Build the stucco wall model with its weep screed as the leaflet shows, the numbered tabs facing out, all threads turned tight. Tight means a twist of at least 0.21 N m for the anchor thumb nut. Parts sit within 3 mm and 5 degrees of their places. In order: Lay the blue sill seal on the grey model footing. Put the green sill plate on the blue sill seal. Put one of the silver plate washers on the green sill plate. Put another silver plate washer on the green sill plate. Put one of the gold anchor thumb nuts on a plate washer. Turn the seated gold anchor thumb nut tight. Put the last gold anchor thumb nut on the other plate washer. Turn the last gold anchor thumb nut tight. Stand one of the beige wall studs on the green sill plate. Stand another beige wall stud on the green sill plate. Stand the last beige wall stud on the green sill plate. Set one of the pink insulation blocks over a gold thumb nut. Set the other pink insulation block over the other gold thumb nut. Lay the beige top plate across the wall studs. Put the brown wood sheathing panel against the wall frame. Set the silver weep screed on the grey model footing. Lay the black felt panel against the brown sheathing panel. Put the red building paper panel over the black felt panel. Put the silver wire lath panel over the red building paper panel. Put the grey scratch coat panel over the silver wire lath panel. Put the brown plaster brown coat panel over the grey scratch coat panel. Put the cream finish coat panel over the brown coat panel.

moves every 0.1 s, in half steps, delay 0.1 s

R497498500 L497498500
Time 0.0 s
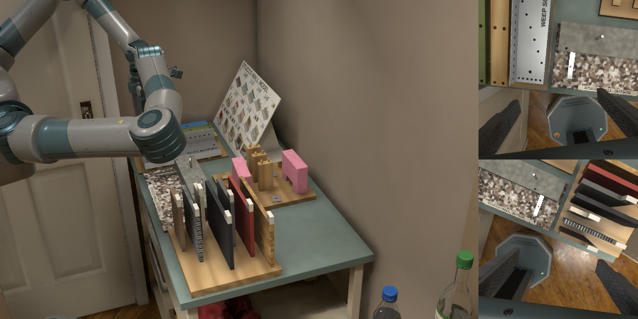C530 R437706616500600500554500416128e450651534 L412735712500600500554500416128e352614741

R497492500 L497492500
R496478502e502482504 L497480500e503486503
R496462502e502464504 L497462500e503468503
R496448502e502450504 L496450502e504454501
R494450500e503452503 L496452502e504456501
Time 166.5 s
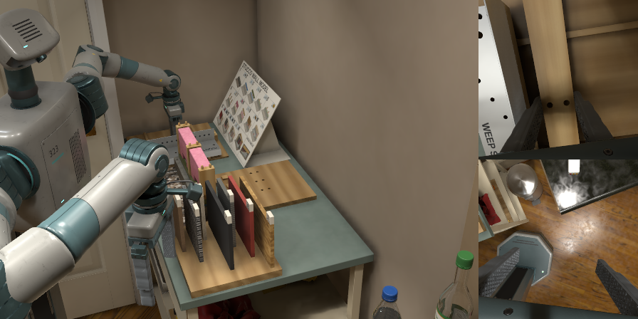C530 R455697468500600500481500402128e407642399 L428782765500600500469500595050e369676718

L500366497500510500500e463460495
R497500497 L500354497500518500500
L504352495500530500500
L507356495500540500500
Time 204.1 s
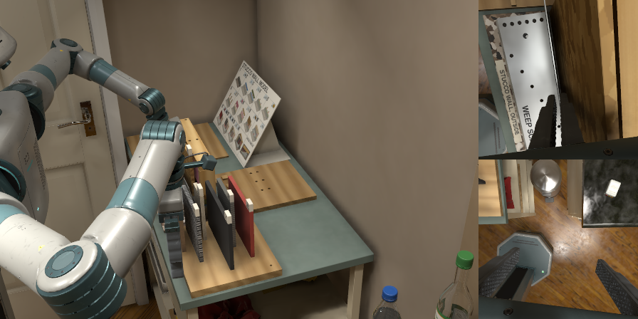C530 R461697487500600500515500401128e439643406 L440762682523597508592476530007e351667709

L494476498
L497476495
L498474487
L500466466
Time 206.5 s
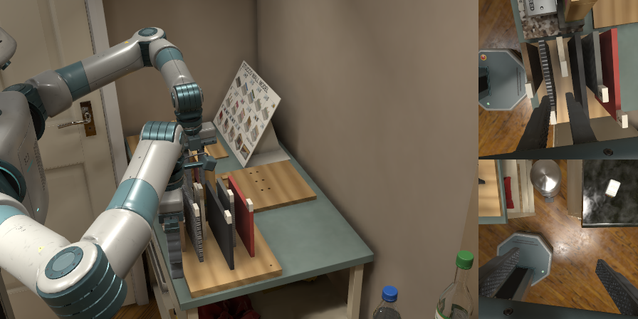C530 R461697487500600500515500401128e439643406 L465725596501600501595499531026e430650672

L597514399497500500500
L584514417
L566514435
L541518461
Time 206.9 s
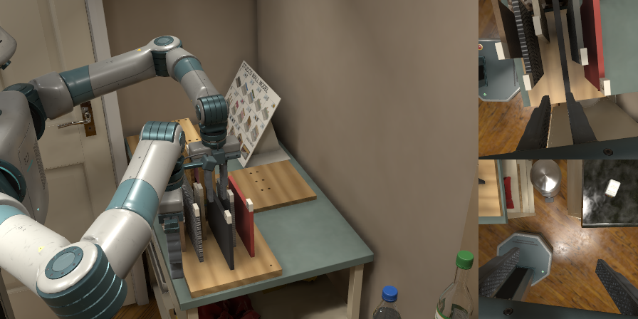C530 R461697486500600500515500401128e439642406 L480728579499600500595501531026e443651655

L520522483
L505518497
hold
L499504502
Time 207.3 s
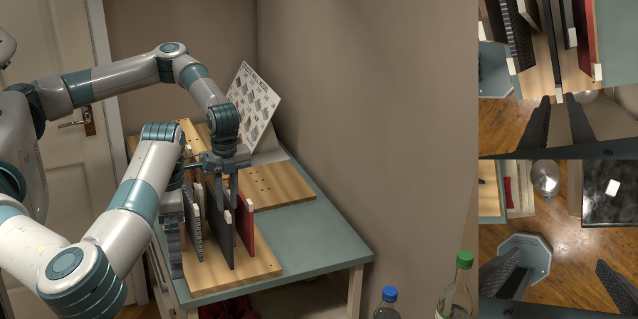C530 R461697486500600500515500401128e439642406 L485731574499600500595501531026e446653650

hold
hold
hold
hold
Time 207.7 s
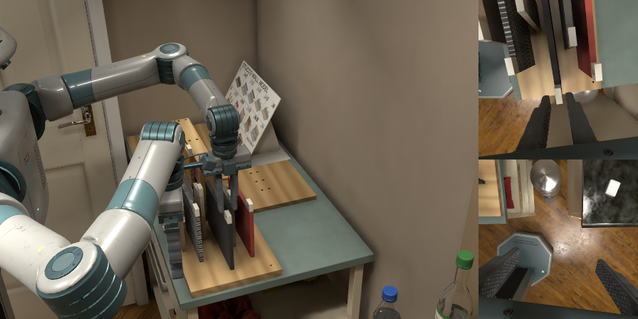C530 R461697486500600500515500401128e439643406 L486731574500600500595500531026e446654650

hold
L496498505
L496498507
hold
hold
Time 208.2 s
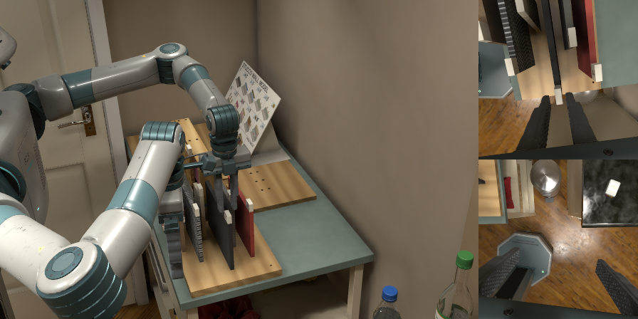C530 R461697486500600500515500401128e439643406 L485731575500600500595500531026e446654650

hold
hold
L496508502
L497518500
L496534502501500498500
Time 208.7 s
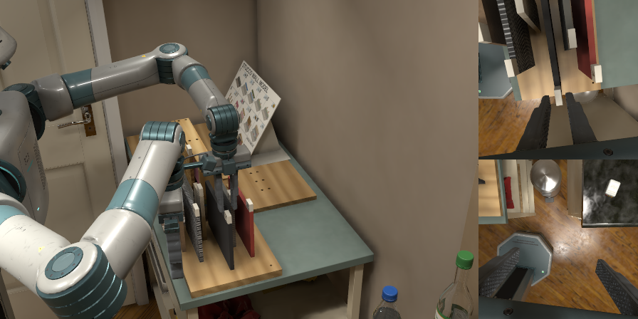C530 R461697486500600500515500401128e439643406 L485732575500600500595500531026e446654650

L499544502
L497544503
L499538502
L496524502
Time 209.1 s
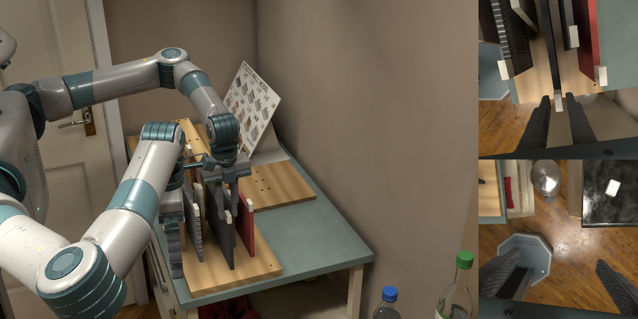C530 R461697486500600500515500401128e439643406 L485738575500600501595500531026e446657650

hold
hold
hold
L499498502500500500474
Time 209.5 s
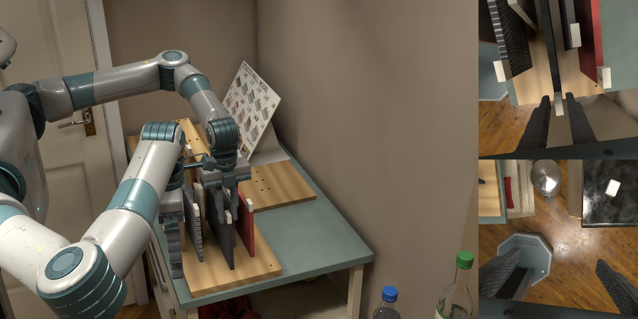C530 R461697486500600500515500401128e439643406 L485741575500600500595500531026e447659650

hold
hold
hold
L497496500
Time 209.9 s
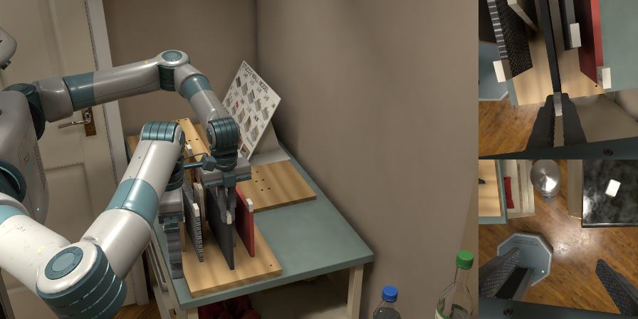C530 R461697486500600500515500401128e439643406 L485741575500600500595500531011e447659650

L497482500
L497460500
L499420502
L497384503e494430498
L496356502
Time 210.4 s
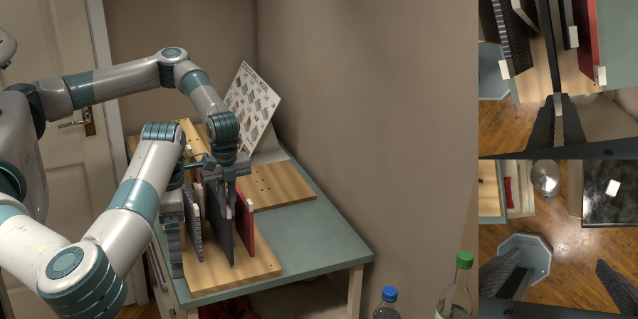C530 R461697486500600500515500401128e439643406 L486735575500600500595500531011e446657650

L496342505
L495338506
L492338512
L488340521
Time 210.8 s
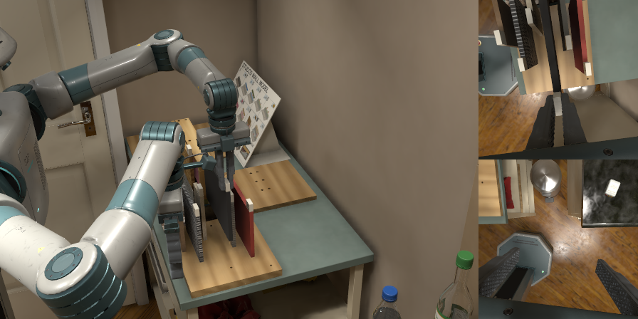C530 R461697486500600500515500401128e439643406 L485711575500600500595500531011e444644650

L481344534
L469356558
L458372580e446436551
L443396604e434454575
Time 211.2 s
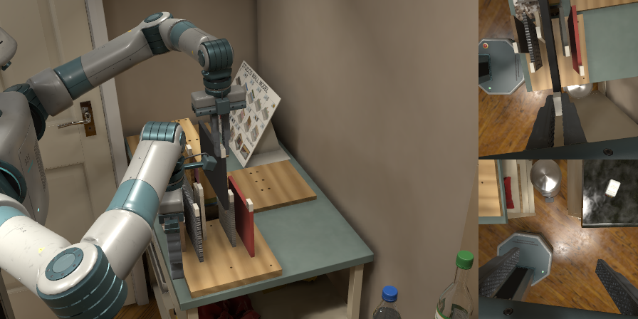C530 R461697486500600500515500401128e439643406 L483688580500600500595500531011e440632652

L433418619e424468590
L424442630e416488599
L419462633e409502604
L411486632e405516606
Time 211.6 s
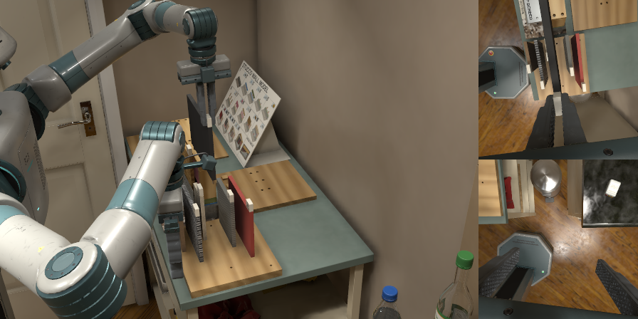C530 R461697487500600500515500401128e439643406 L473676598501600500595499531011e428626666

L406506630e399530606
L402528624e395538602
L403544620
L407560615
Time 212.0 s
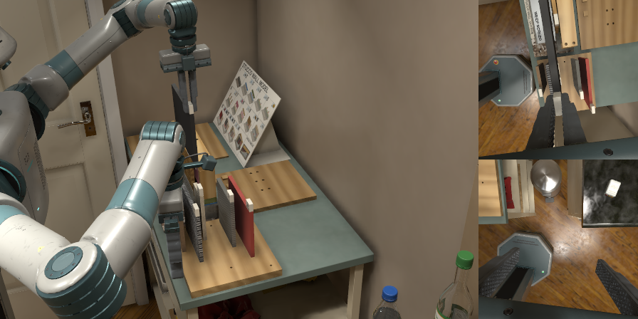C530 R461697487500600500515500401128e439643406 L460677618501600499595499531011e412629683

L413570612
L423580613
L435588613
L454594616
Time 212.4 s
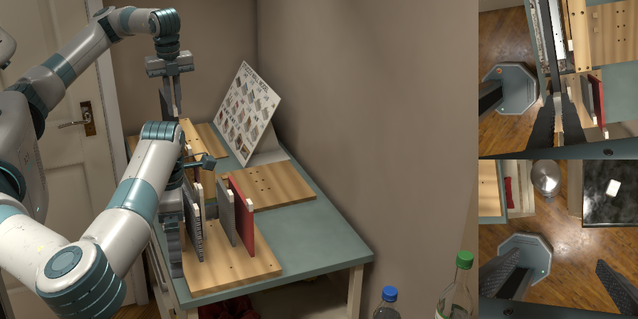C530 R461697487500600500515500401128e439643406 L447688635501600499595499531011e395639697

L470600616e407564542
L488604613e420558532
L502610609e435554524
L512616594e455550516
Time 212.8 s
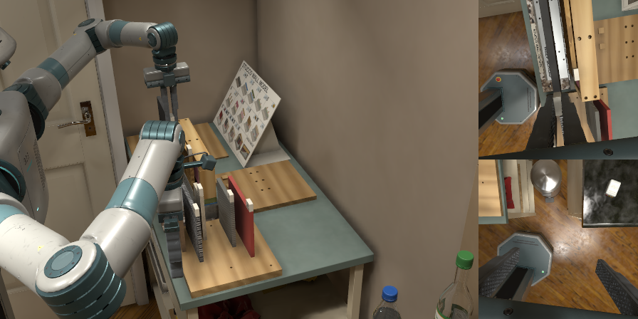C530 R461697487500600500515500401128e439643406 L443704653501600499595500530011e378650705

L515620575e474542509
L511606549
L506582524
L502548507
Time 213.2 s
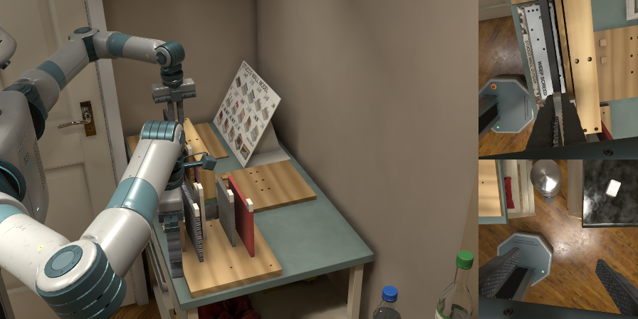C530 R461697487500600500515500401128e439643406 L445722665500600499595500530011e371657707

L500522500
hold
hold
hold
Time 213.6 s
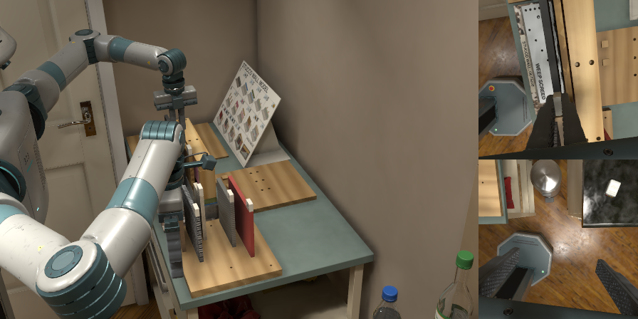C530 R461697487500600500515500401128e439643406 L446727665500600500595500531011e371659707

hold
hold
L498496496
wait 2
L498496496
hold
L497496497504500501500
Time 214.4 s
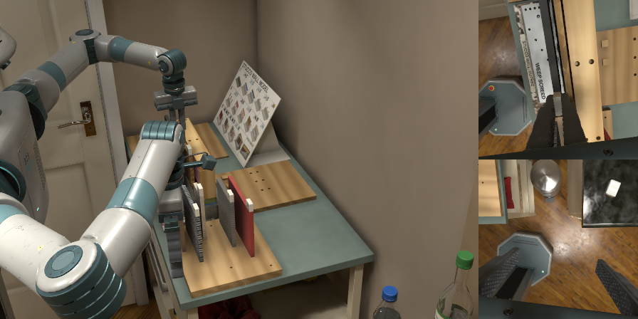C530 R461697487500600500515500401128e439643406 L446727665500600500595500531011e371659707

L498496499
hold
hold
L500500503
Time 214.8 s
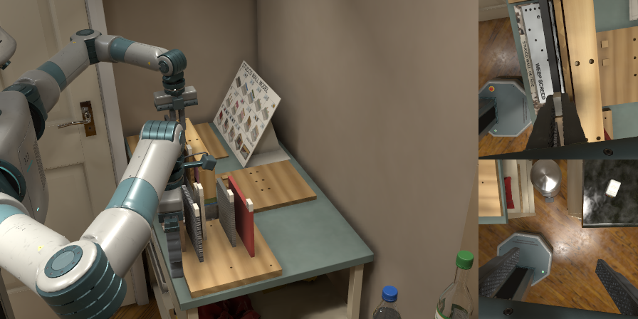C530 R461697487500600500515500401128e439643406 L446727665500600501595500531011e372659707

L502508504
L500516503
L499524502502500501500
L498534499
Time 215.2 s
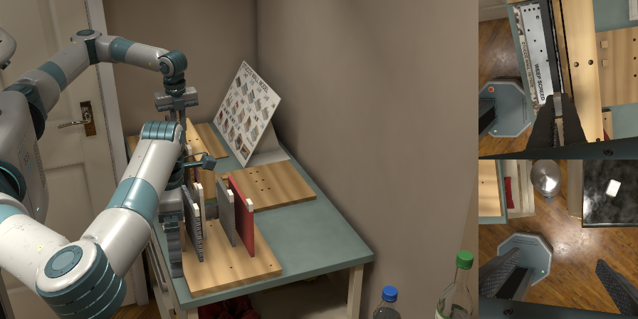C530 R461697487500600500515500401128e439643406 L446728665500600501595500531011e372660707

L500534497
L500526497503500503500
hold
L498502499
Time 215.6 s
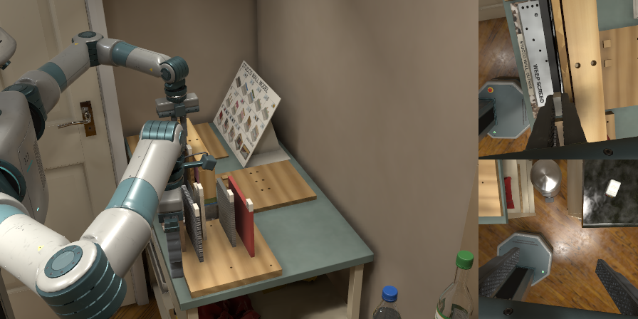C530 R461697487500600500515500401128e439643406 L447734665500600500595500531011e373661707

hold
hold
L496500499500500500511
hold
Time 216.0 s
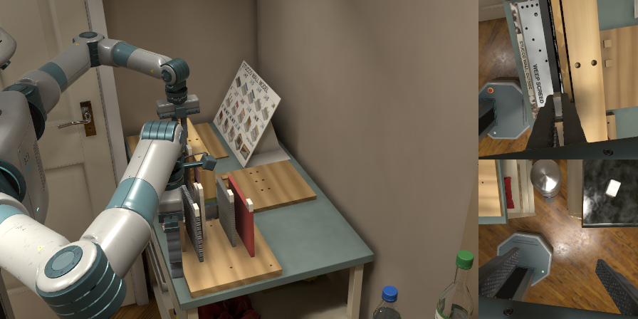C530 R461697487500600500515500401128e439643406 L447734665499600501595500531011e373661707

hold
L498498499
L498492499
L498476499
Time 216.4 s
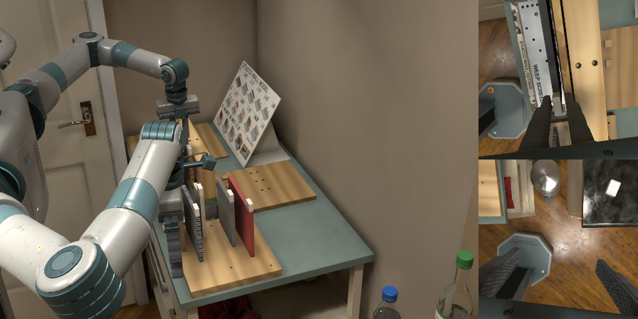C530 R461697487500600500515500401128e439643406 L447734665499600501595501531022e373661707

L498458499
L498442499
L502440491500500500503
L513450472
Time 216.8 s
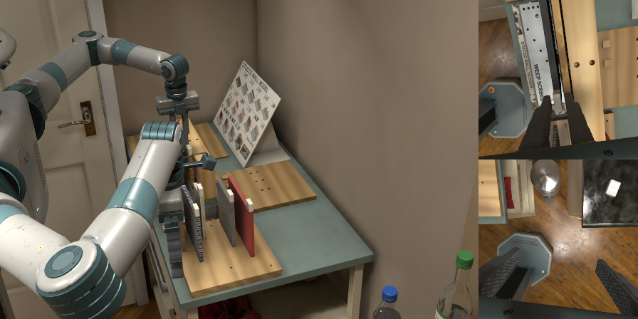C530 R461697487500600500515500401128e439643406 L447730665499600501595501531022e373660707

L531464445e561478484
L550472414e596474471
L566474391e617470461
L574476376
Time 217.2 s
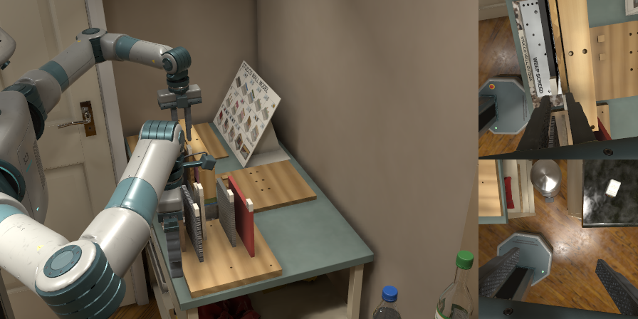C530 R461697487500600500515500401128e439643406 L450723659499600501595500531025e380657705

L579482370
L580492369
L583502368
L584510370
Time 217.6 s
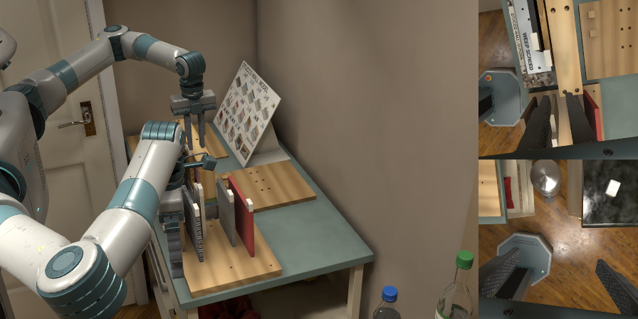C530 R461697487500600500515500401128e439643406 L464721638499600501595501531025e405653694

L588514372e625494409
L589514374500500497500e620496402
L589516376
L591518375
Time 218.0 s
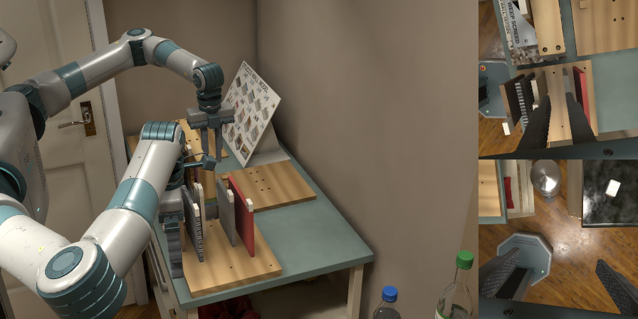C530 R461697487500600500515500401128e439643406 L476723621499600501595501531025e420653683

L589520376
L590522379
L583518387
L570516405
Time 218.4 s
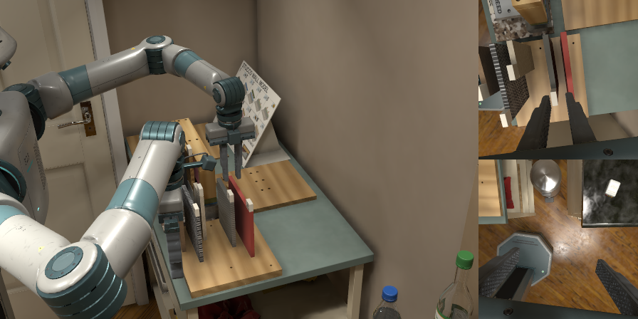C530 R461697487500600500515500401128e439643406 L490726602499600501595501531025e436654666

L552516429
L529522459
L513524482
hold
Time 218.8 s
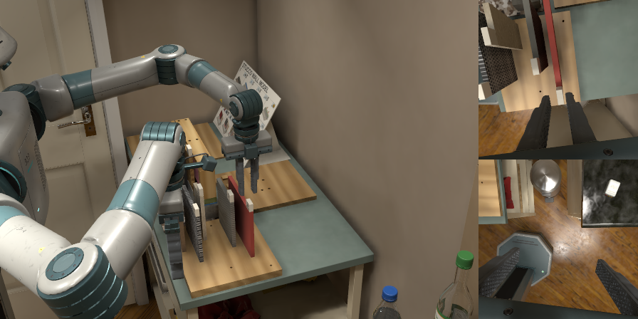C530 R461697486500600500515500401128e439643406 L500729588499600501595501531025e445656653

hold
hold
hold
hold
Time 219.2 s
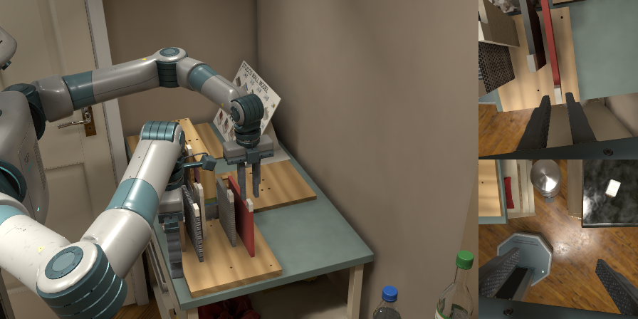C530 R461697487500600500515500401128e439643406 L501731588500600501595500531025e445658652

hold
hold
L496500505
L496500507
hold
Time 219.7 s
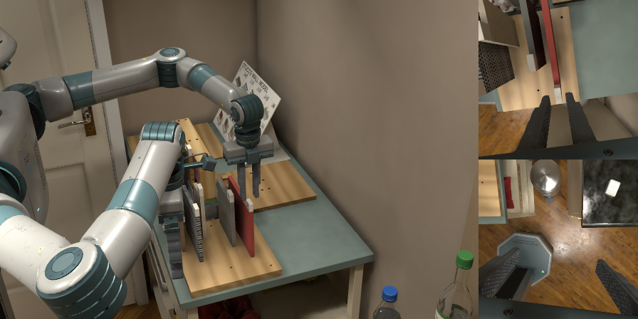C530 R461697486500600500515500401128e439643406 L501731588500600501595500531025e445658652

hold
hold
hold
L497506500498500499500
L497516500
